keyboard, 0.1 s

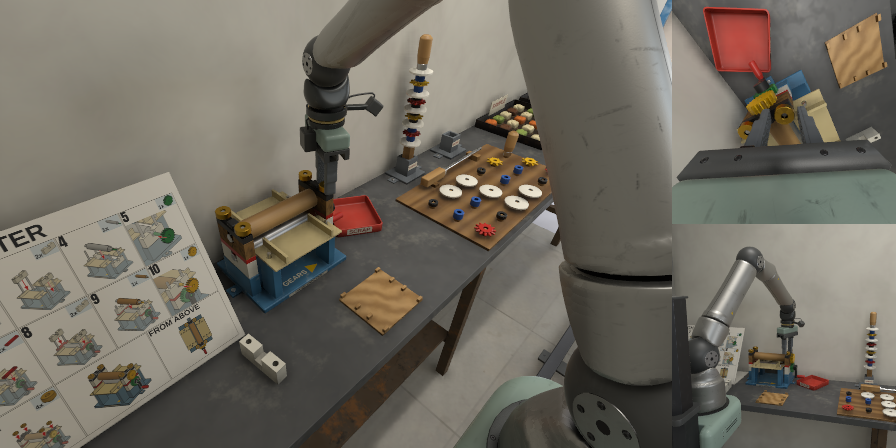R -11 392 627, 0 100 0, 36 0 -93, 36. Base. Camera 569, 1 62 78, 100 -2 0

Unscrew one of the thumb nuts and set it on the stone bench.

-
